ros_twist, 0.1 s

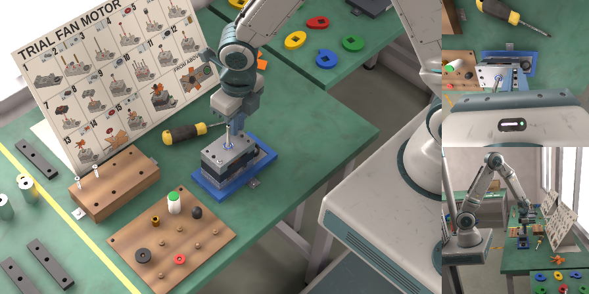R 420 190 111, 0 0 -100, 9 -100 0, 9. Base. Camera -168 802 1117, 45 -43 -78, -69 -72 0

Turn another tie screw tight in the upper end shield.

twist: {linear: {x: 0.001, y: -0.001, z: 0.000}, angular: {x: 0.07, y: 0.06, z: -2.19}}
gripper: {position: 0.000}
cmd_vel: {linear: {x: 0.000, y: 0.000}, angular: {z: 0.00}}
